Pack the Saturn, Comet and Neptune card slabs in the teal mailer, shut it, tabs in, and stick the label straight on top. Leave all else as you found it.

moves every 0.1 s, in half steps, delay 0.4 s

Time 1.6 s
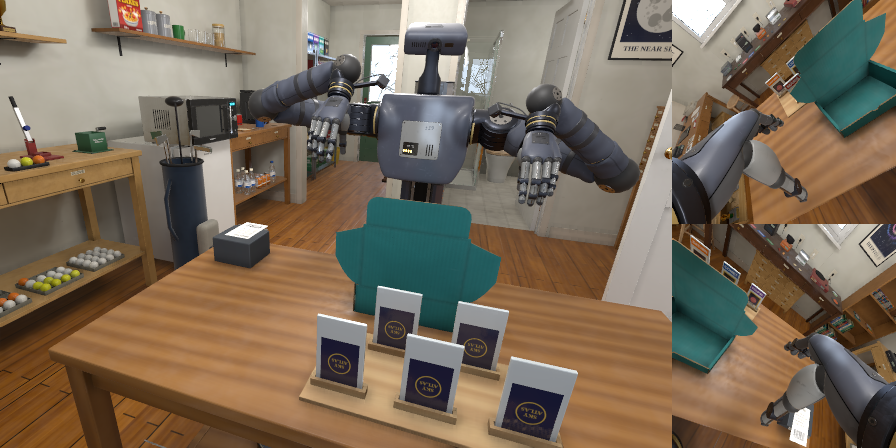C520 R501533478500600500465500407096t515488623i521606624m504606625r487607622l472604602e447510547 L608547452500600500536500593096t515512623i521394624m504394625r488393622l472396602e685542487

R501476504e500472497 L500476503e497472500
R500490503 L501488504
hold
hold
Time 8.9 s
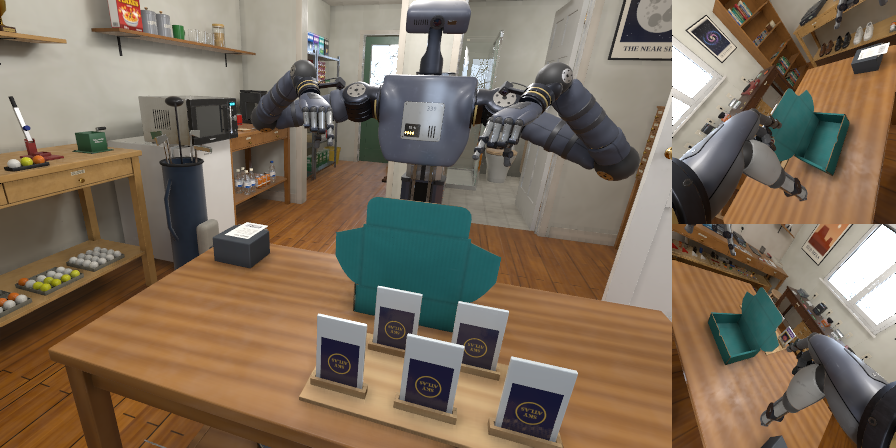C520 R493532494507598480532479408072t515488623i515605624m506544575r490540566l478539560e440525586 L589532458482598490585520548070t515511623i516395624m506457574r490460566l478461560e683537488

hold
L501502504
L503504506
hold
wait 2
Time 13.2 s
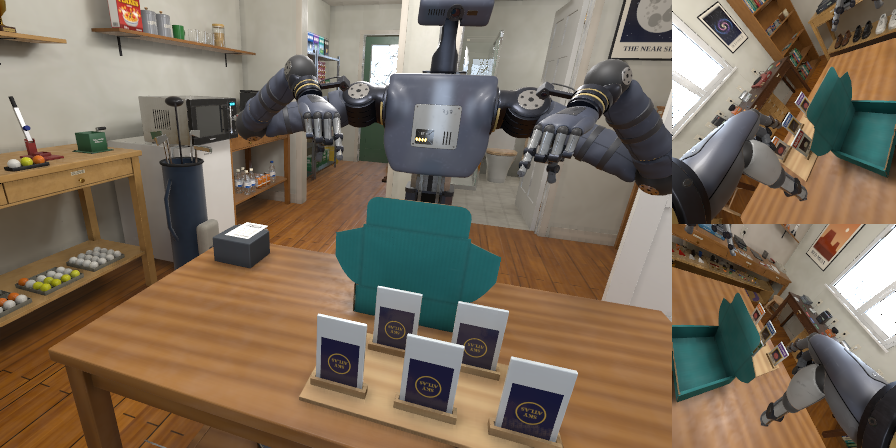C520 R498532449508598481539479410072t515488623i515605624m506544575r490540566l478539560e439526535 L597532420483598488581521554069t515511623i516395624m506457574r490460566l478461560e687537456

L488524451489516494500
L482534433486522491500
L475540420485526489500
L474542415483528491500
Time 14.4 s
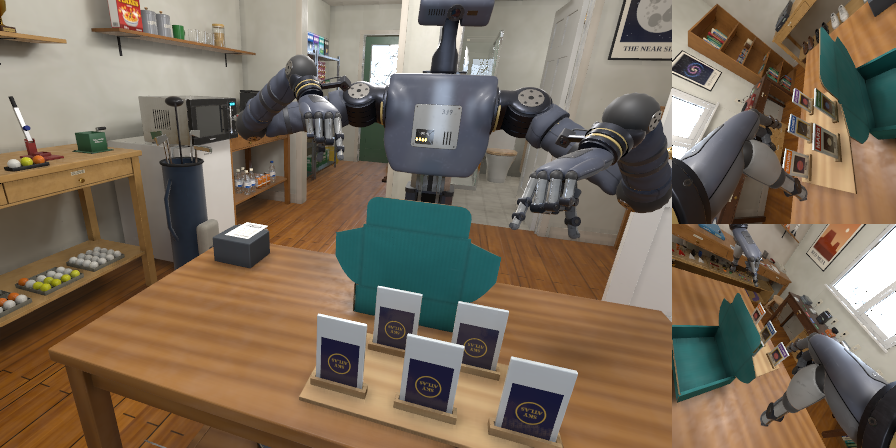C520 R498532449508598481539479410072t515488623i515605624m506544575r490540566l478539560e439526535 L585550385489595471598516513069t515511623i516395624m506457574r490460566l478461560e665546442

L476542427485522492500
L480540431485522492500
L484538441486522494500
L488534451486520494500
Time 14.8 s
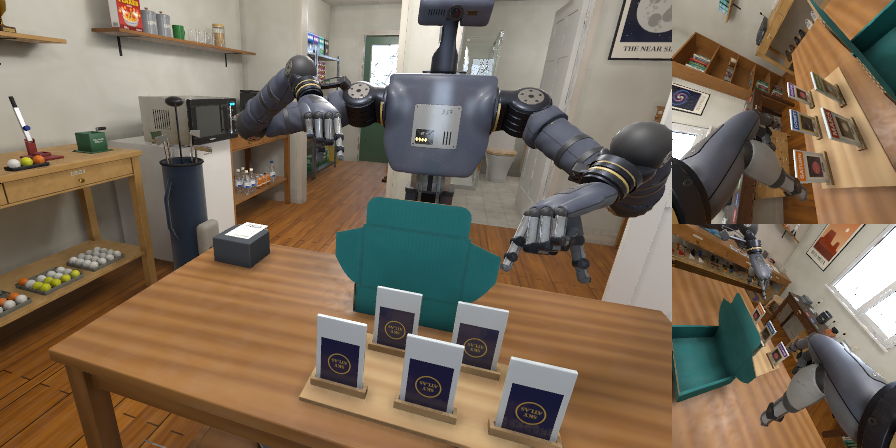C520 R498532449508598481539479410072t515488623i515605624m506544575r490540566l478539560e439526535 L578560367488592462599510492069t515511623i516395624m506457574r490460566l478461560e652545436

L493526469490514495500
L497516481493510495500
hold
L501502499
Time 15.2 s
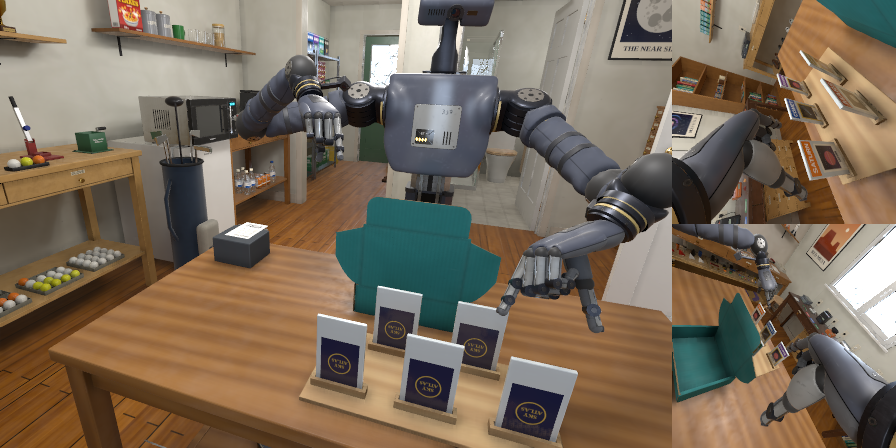C520 R498532449508598481539479410072t515488623i515605624m506544575r490540566l478539560e439526535 L573568353485588456597503475069t515511623i516395624m506457574r490460566l478461560e639542431

hold
hold
hold
hold
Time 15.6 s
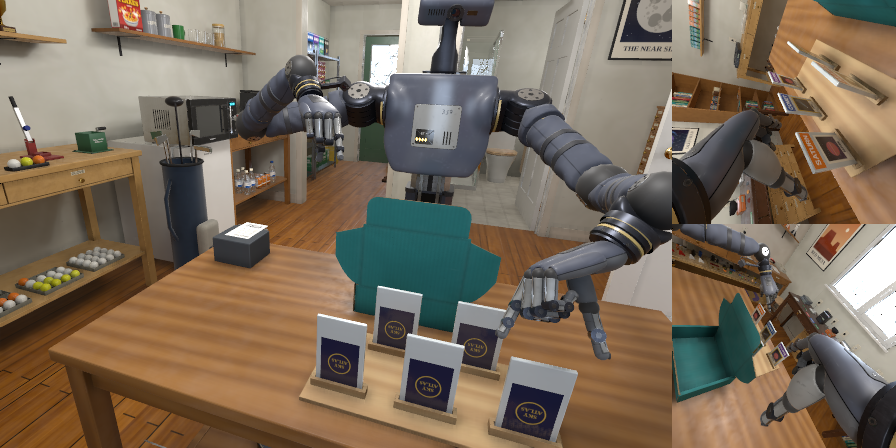C520 R498532449508598481539479410072t515488623i515605624m506544575r490540566l478539560e439526535 L572571349485587453595500469069t515511623i516395624m506457574r490460566l478461560e637540430

L500498497
hold
L499498499
hold
L500498500
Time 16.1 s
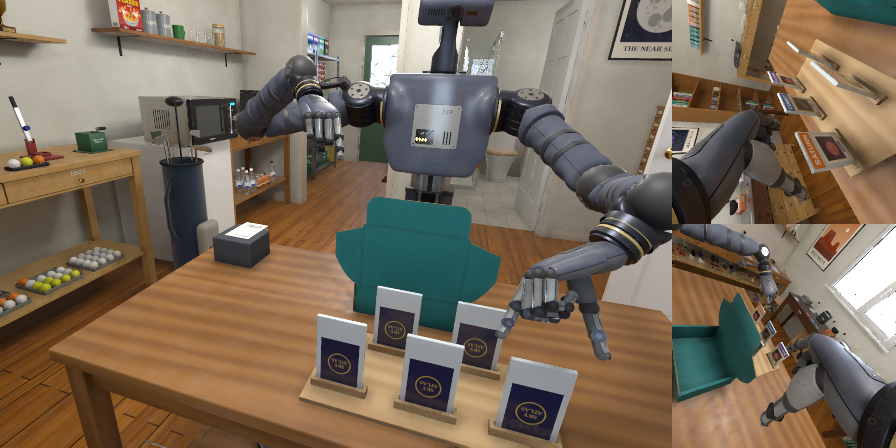C520 R498532449508598481539479410072t515488623i515605624m506544575r490540566l478539560e439526535 L572572349485587453595500469069t515511623i516395624m506457574r490460566l478461560e636540430

hold
R505504493500498500500 L500504500
R511510482501492501500 L501514501499502501500
R521520464506484503500t500501500i500499500 L500530503
R534532442507478505500 L500542500
R546540426507472505500 L499546499
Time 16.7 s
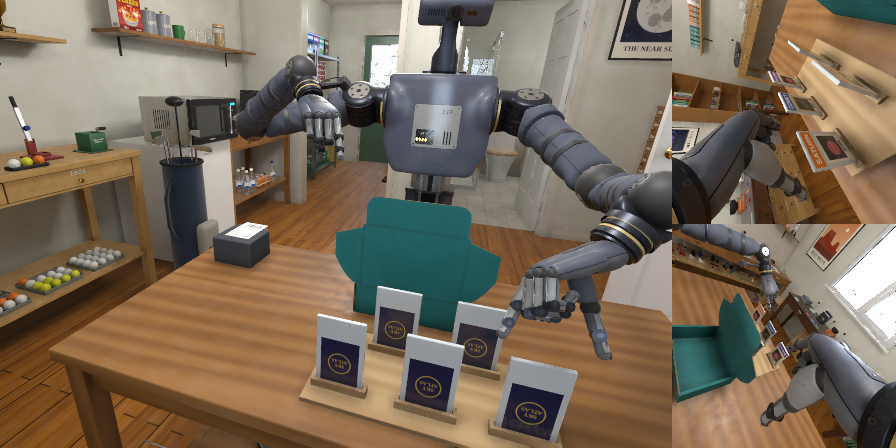C520 R498532449508598481539479410072t515488623i515605624m506544575r490540566l478539560e439527534 L572571349485587453595500469069t515511623i516395624m506457574r490460566l478461560e636540430

R552544420508468506500 L500542500500502500500
R553544419507466507500 L500528500t500493501i499508501
R552544417507466507500 L501514501t500489501i499512501
R550546419505466506500 L500506503t500487501i500513501
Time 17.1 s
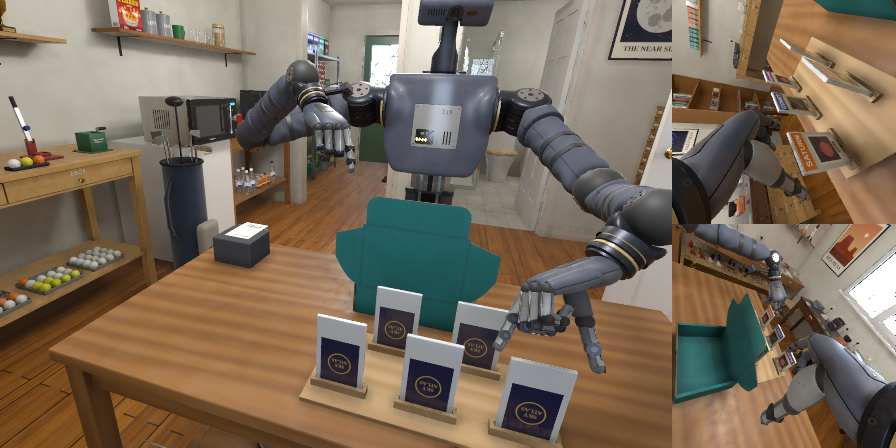C520 R505539438509599487554484417070t515489623i515604624m506544575r490540566l478539560e444535517 L572579349484587452595500468069t515511623i516395624m506457574r490460566l478461560e635543431

R550550421505466506500 Lt500489500i500512500
R549554423504466507500 L500500500i500505500
R547556424503468506500 Lt500496501i500506501r500500499l501500499
R547558427501470504500 Lt500489501i501512501m500500497r500500497l501500497
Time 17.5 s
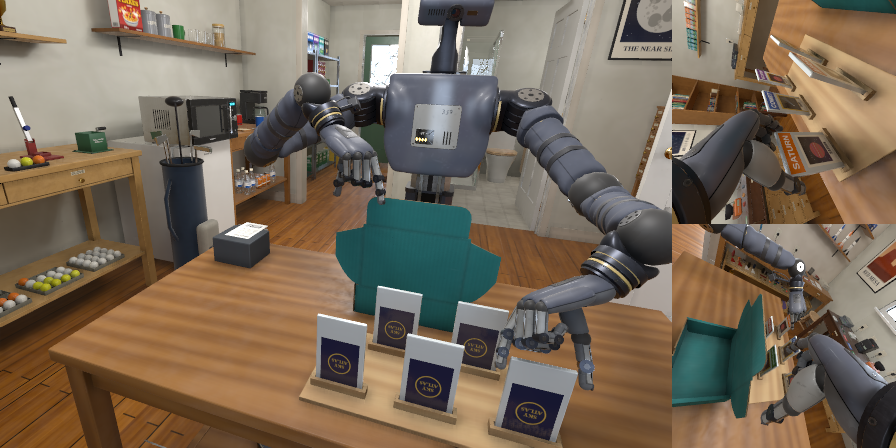C520 R515549420506600495574492433070t515489623i515604624m506544575r490540566l478539560e455539495 L572583349484586452595500467054t515501625i515407625m506457574r490460566l478461560e635545432

R544560433501470504500 Lt500483501i501519501
R538554444500474503500 L500498500t500482500i501518500m501500497r500500497
R527542459500480503500 L500496500t500481500m501500497r500500497l501500497
R517528474499486501500 L500486500m500500497r500500497
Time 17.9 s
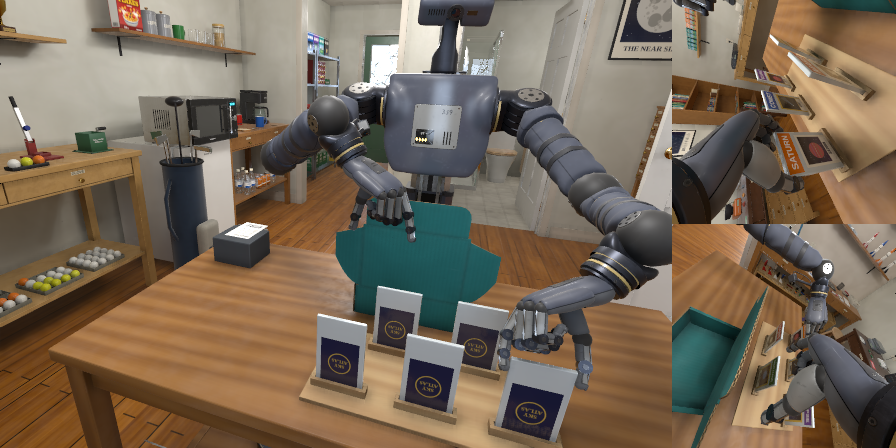C520 R526561403503600500588498453070t515489623i515604624m506544575r490540566l478539560e471540479 L572584349484586452595500467051t515500625i515409626m506457574r490460565l479461559e635545432

R506512489 L500472503501500501500m500500497r500500497
R501504499499498501500 L500452506507496502500m500500497r500500497l500500498
L500434508514492501500
L498418515521490499500t501482500m500500497r500499497l500500498
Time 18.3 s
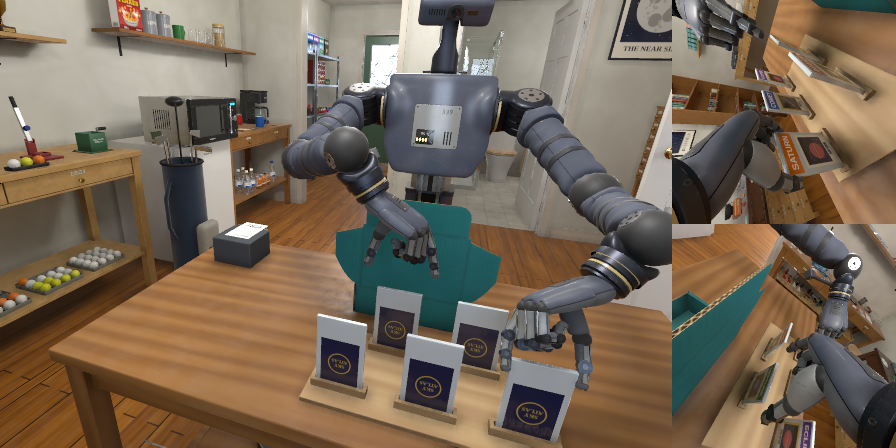C520 R532571394501600501595500468070t515489623i515604624m506544575r490540566l478539560e483538470 L572583349484587453595500467050t515499625i515410626m507457569r490460562l479461555e635544432

L497410527528486501500
L497406538531484501500
L497408547531482501500m500499498r499499499l500499499
L496410555530480500500e520472495
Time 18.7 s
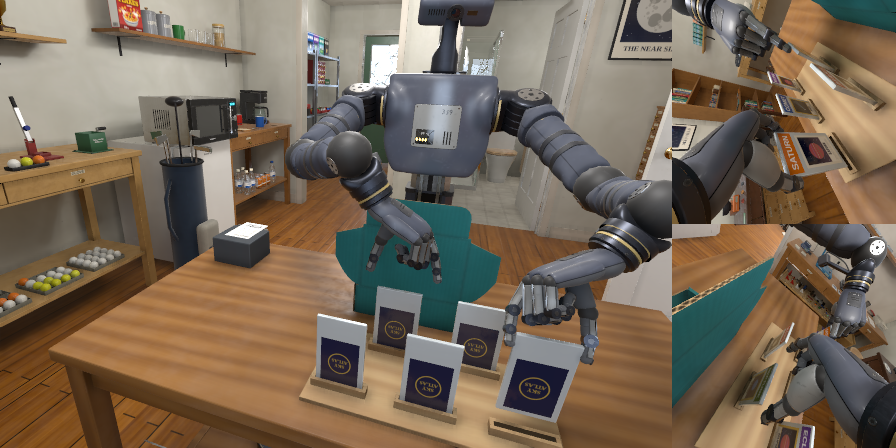C520 R532571393500600500595500469070t515489623i515604624m506544575r490540566l478539560e483538470 L572570351485591460596503472050t515499625i515409626m507457566r491460559l479461553e635539429

L496414561528480501500e524476497
R500500500 L497418565527478503500m500499499r500499499l500499499
L496420566525478501500
L494426568524476500500
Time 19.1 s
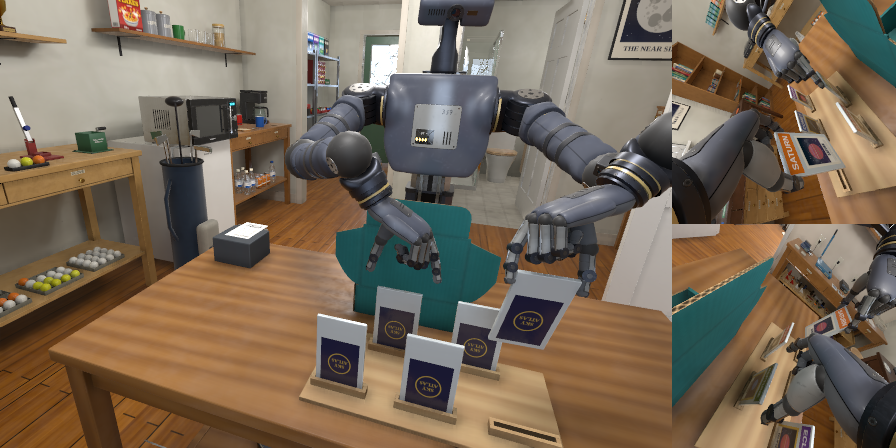C520 R532571393500600500595500469070t515489623i515604624m506544575r490540566l478539560e483538470 L571550362489597480599509487051t515499625i515410626m506456564r490459557l479460552e638533428

L493432569523476501500
L491436570521476502500
L488442573520474501500
L486454573517472501500
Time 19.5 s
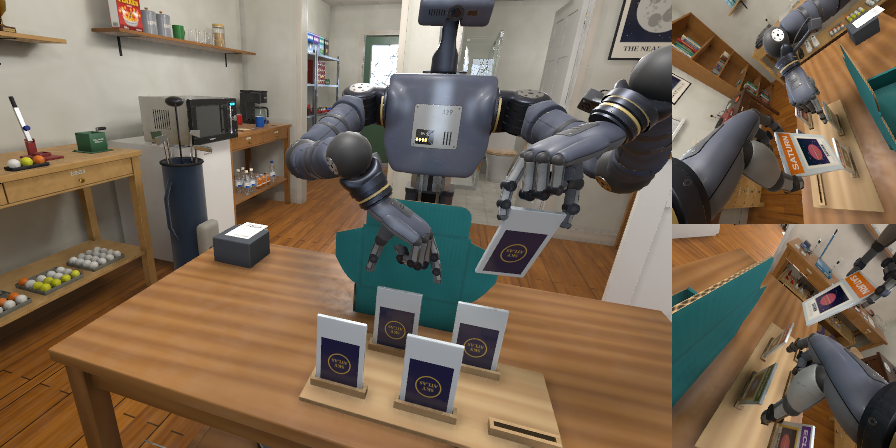C520 R532571393500600500595500469070t515489623i515604624m506544575r490540566l478539560e483538470 L571533377490599496599510505051t515499625i515410626m506455563r490458556l478459551e642529427

L480466573514472501500
L476478574513472499500
L470490574510472496500
L464506573507470496500
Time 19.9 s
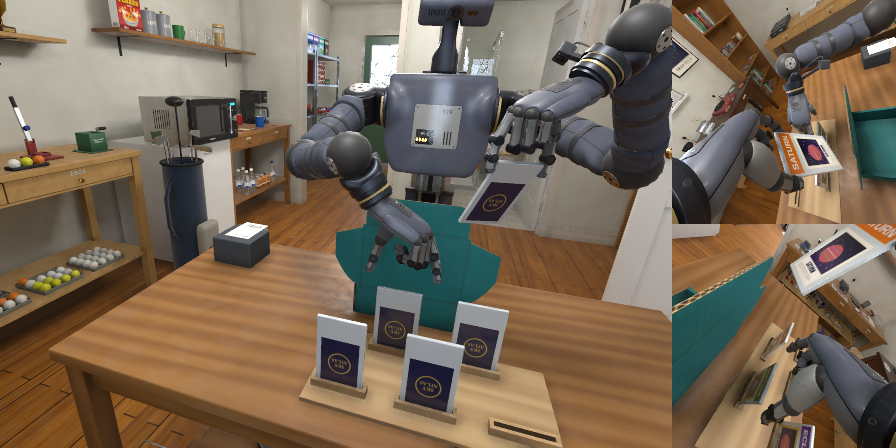C520 R532571393500600500595500469070t515489623i515604624m506544575r490540566l478539560e483538470 L569521393489599507596509526051t515499625i515410626m506455563r490458556l478459551e645528428

L460520575504470496500
L459534576502470496500
L456546576500468494500
L454558572500468494500
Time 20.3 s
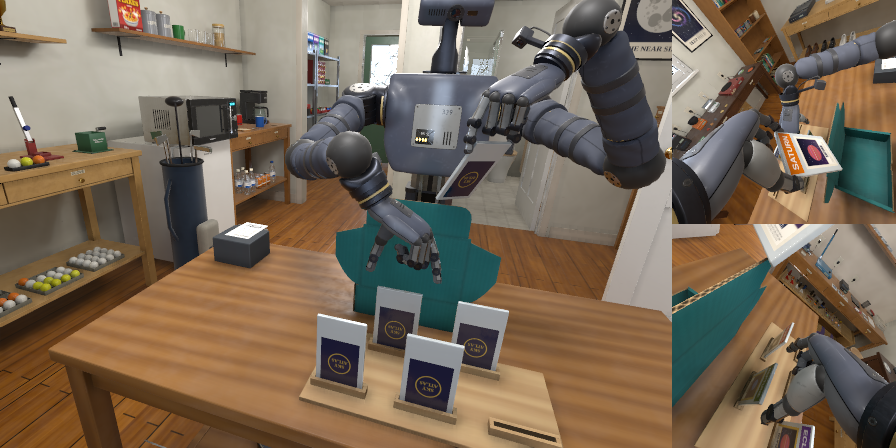C520 R532571393500600500595500469070t515489623i515604624m506544575r490540566l478539560e483538470 L563519409489599511589504546051t515499625i515410626m506455563r490458556l478459551e645528427

L455566569497468494500e466506496
L458574563496468493500e468494494
L462580556496466493500e469478490
L467584550497466494500e462476491
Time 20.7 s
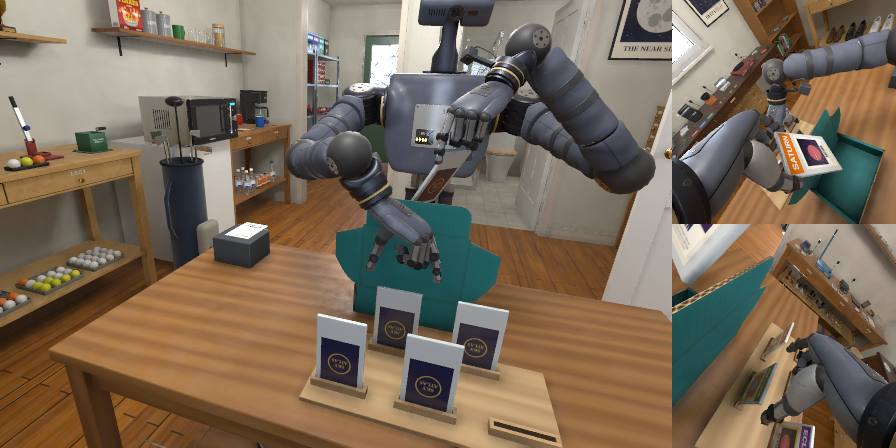C520 R532571393500600500595500469070t515489623i515604624m506544575r490540566l478539560e483538470 L554528425491599509576501565051t515499625i515410626m506455563r490458556l478459551e639531427

L473588541496466493500e455482492
L479588533496466493500e449482495
L483584523497468494500e453482497
L489572515499472496500e460486498
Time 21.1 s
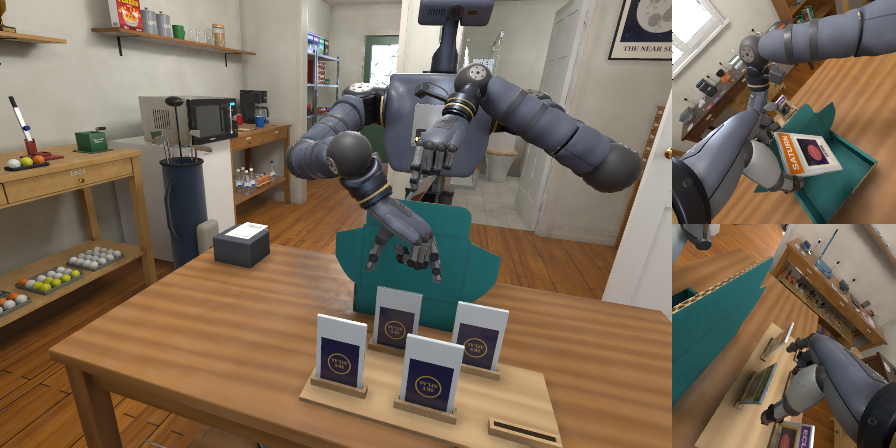C520 R532571393500600500595500469070t515489623i515604624m506544575r490540566l478539560e483538470 L546543436494600504560500580051t515499625i515410626m506455563r490458556l478459551e634529426

L494550508499480496500e470482497
L498528504500488497500e482482498
hold
L500502500500500500500
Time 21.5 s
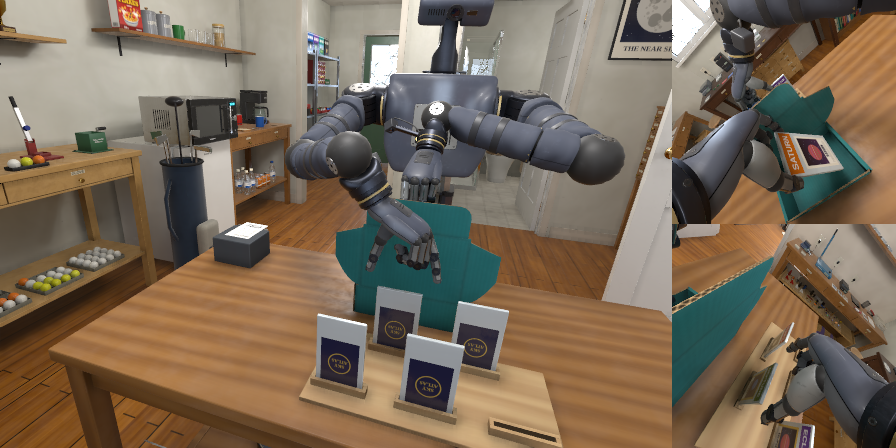C520 R532571393500600500595500469070t515489623i515604624m506544575r490540566l478539560e483538470 L542564443498600500537500593051t515499625i515410626m506455563r490458556l478459551e622525425

hold
hold
hold
hold
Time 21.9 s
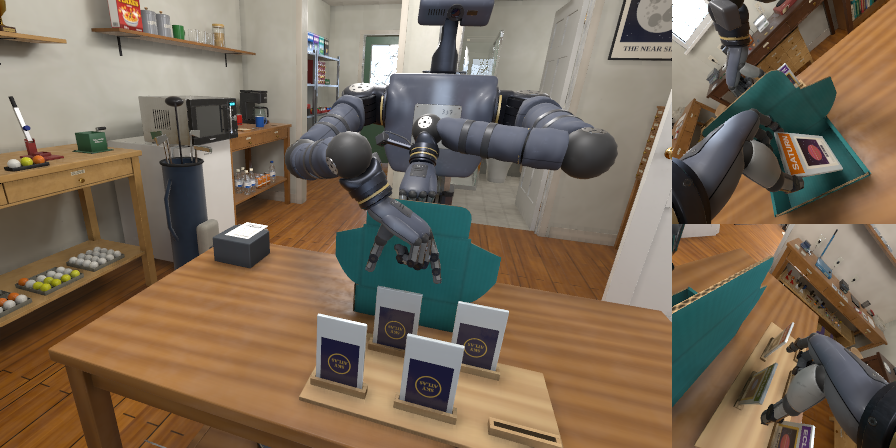C520 R532571393500600500595500469070t515489623i515604624m506544575r490540566l478539560e483538470 L542568443500600500532500595051t515499625i515410626m506455563r490458556l478459551e619523425

R500498497
hold
hold
hold
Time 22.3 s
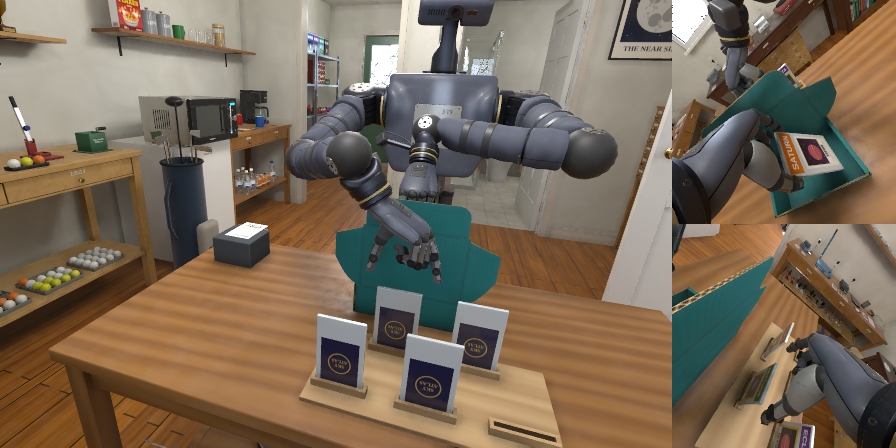C520 R532571393500600500595500469070t515489623i515604624m506544575r490540566l478539560e483538470 L542568443500600500532500595051t515499625i515410626m506455563r490458556l478459551e620523425

hold
hold
hold
hold
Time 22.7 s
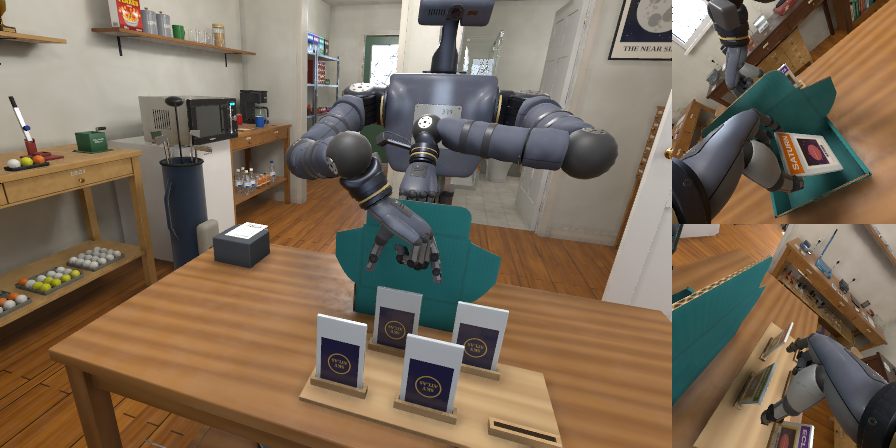C520 R532571393500600500595500469070t515489623i515604624m506544575r490540566l478539560e484538470 L542568443500600500532500595051t515499625i515410626m506455563r490458556l478459551e620523425

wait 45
L501502501
R500508503 L500512500
R498520504 L497526497
R498536504 L496548493
R498544504499500499500 L496566490
R500542503 L500572489e510532507
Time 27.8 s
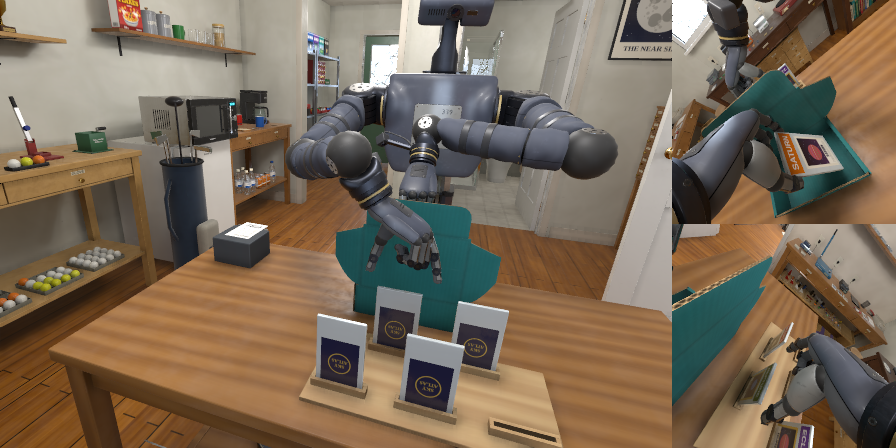C520 R532572393500600500595500469070t515489623i515604624m506544575r490540566l478539560e484538470 L542569443500600500532500595051t515499625i515410626m506455563r490458556l478459551e620523425

R499536501t500509501i500491501 L506570489e514528506
R500522500t500517501i500482501 L517562489e524524505
R501512501t500516501 L529552487
Rt500513500i500493500 L537546487
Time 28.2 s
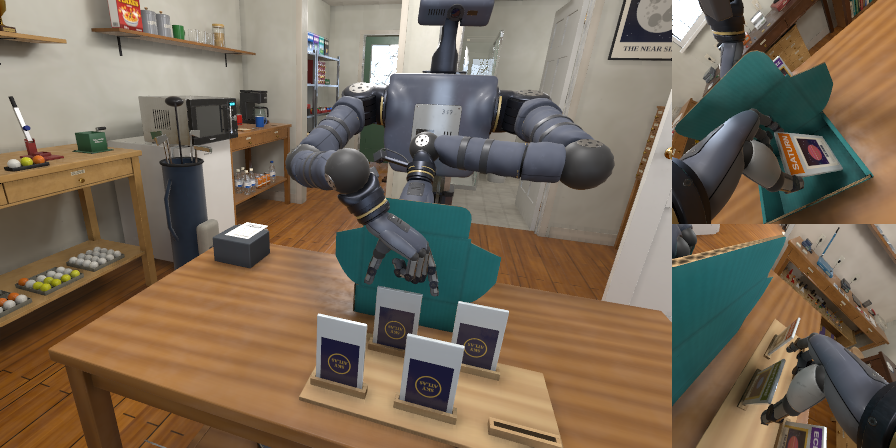C520 R532580394501600500595499469070t515489623i515604624m506544575r490540566l478539560e484543472 L541581441500600500532500595051t515499625i515410626m506455563r490458556l478459551e621530426

Rt500505501i500495501 L540546488
Rt500511501i500487501m500500497r500501498l501500498 L536550489
Rt501517501i501479501r500500497 L532550490e532516508
Rt501520500i501480500m500500497l501501497 L524550494e521514508
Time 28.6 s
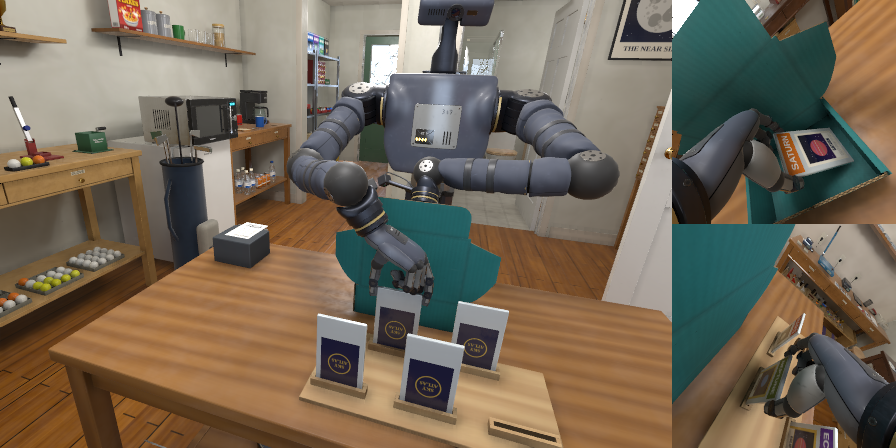C520 R532583394501600500595499469052t515501624i515592625m506544575r490540566l478539560e484544472 L547593438500600500532500595051t515499625i515410626m506455563r490458556l478459551e628535427

Rt501521500m500500497r500500497 L517544495
R500498500m500500497r500500497l501500497 L510538496
R500494500m500500497r500500497l500500498 L507530496t500486500i500513500r500499499l500499500
R500480500m500500497r500500497l500500498 L504522499t500495500i500504500r500499500l500499500
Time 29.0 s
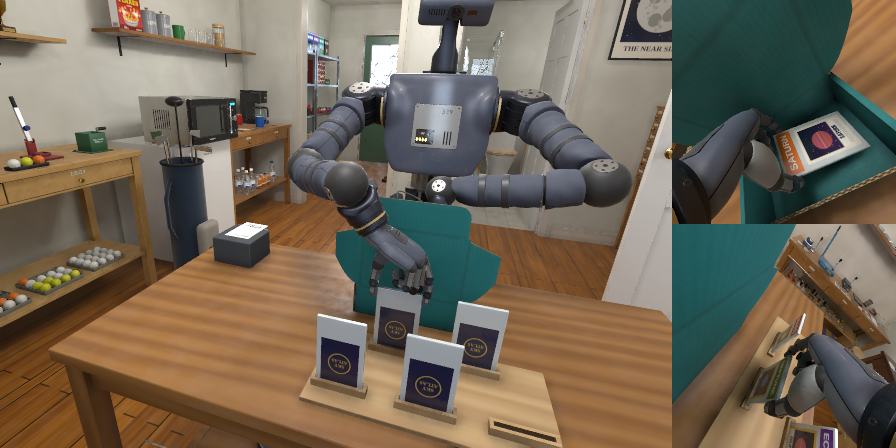C520 R532583394501600500595499469051t515501624i515590625m506544572r490540564l479539558e484544472 L553604436499600500532500595051t516499625i515410626m506455563r490458556l478459551e635538429

R500462500501504499500m500500497r500500497l500500498 L501514499t500501500i500499500r500501500l500501500
R500438500504510496500 L500506500t500502500i500498500r500501500l500501500
R499420499509516495500m500500497r500501497l500501498 Lt500503500i500497500
R501404499512522492500 L500492503t500504500i500496500
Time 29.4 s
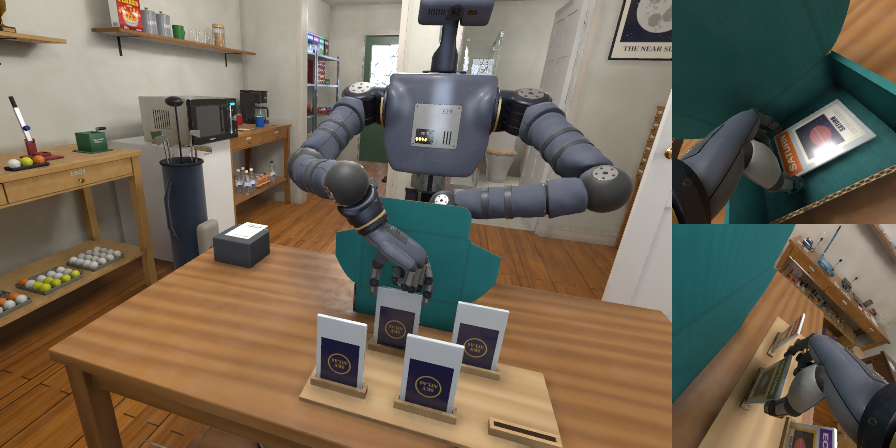C520 R532581394500600500595500469051t515501624i515590625m506544568r490540561l479540555e484543472 L555611435499600500532500595052t516499624i514409625m506455563r490457556l478458551e637541431

R503396500515526489500e486456491 L501482501t500504500i500494500m500501505r500501502l500500503
R504392502515530486500m500501498r500501499l500501499 L500462500t500503500m500501506r500501506l501501503e499478490
R508394503515530486500 L500442500m500500506r500501505l501501506e502468487
R510396507516530488500 L501424501m500500506e503460486
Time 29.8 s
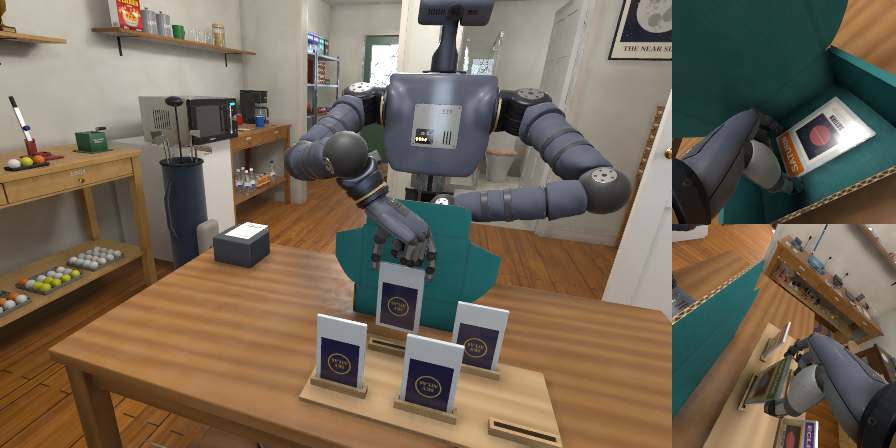C520 R532565394505600505591498458051t515501624i515590625m506544565r490541557l478541552e482538470 L555611435500600500532500595057t515503624i515405625m506455563r490459556l478459551e637542431

R512394510516530488500t500520500r500501499 L506416500501502499500t500504500i501497500m500500505r500499504e509454486
R516396518513530488500 L518412499503510497500t500505499i501495499m500501504l500500502e530446489
R519402526513530488500 L534416499504516496500l500500502e548440494
R523412536512530489500 L554420497505522493500m500500501r500500502e571436503
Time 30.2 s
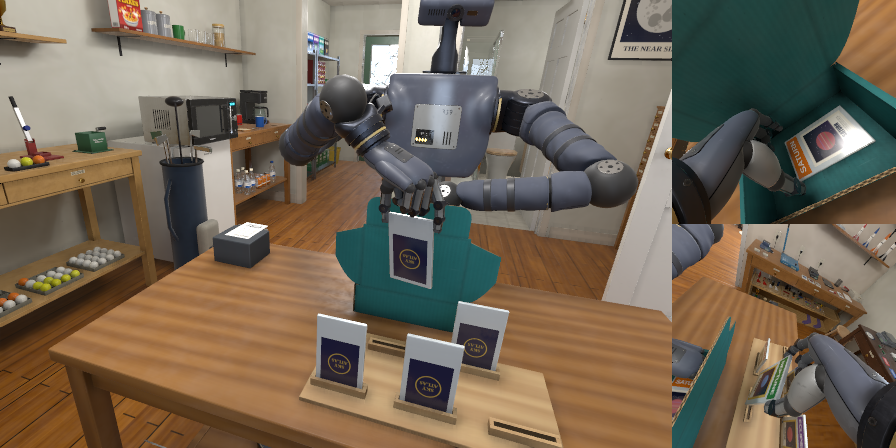C520 R534542395517598514579495439052t515501624i515590625m506545563r490541557l478542551e480528468 L555600435499600500532500595062t515506624i514401625m506456570r490460561l479460556e637536428

R526424546510530491500 L567424493503528492500e590434515
R527442556509530492500 L571426486500530494500l501501501e605434529
R527464562509530492500 L569430480499530496500r500501501
R527488565506530492500 L559436473497532494500
